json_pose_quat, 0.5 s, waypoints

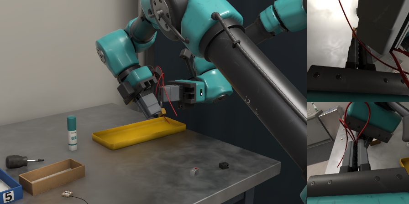R 655 69 178, -3 100 3, 99 3 -11, 5. L 640 116 145, -62 -21 -76, -77 -3 64, 5. Camera -155 692 437, 78 -57 -27, -59 -81 2
{"right": {"position": [0.655, 0.069, 0.178], "rotation": [0.542, -0.512, -0.471, -0.472], "gripper": 0.005}, "left": {"position": [0.640, 0.116, 0.145], "rotation": [0.304, 0.698, -0.626, -0.169], "gripper": 0.005}}

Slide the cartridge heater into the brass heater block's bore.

{"right": {"position": [0.668, 0.074, 0.174], "rotation": [0.615, -0.585, -0.376, -0.372]}, "left": {"gripper": 0.000}}
